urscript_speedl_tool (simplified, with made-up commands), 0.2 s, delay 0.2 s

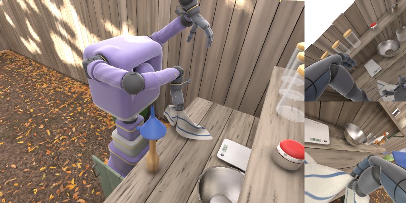R 144 571 731, -6 98 17, 9 17 -98, 0, tips 17 27 105, 26 38 105, 7 38 105. L 221 224 804, 0 100 0, -81 0 58, 83, tips 17 11 104, 26 -92 107, 7 -92 107. Camera 1685, 0 58 81, 100 0 0

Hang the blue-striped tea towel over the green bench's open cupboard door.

right: speedl(in_tool([-0.178, -0.056, -0.087, 0.16, 0.05, 0.36]), a=5)
right: rq_move(255)
right: set_thumb([0.000, 0.000, 0.000])
right: set_index([0.000, 0.000, 0.000])
right: set_middle([0.000, 0.000, 0.000])
left: speedl(in_tool([0.000, 0.000, 0.000, 0.00, 0.00, 0.00]), a=5)
left: rq_move(0)
left: set_thumb([0.000, 0.000, 0.000])
left: set_index([0.000, 0.000, 0.000])
left: set_middle([0.000, 0.000, 0.000])
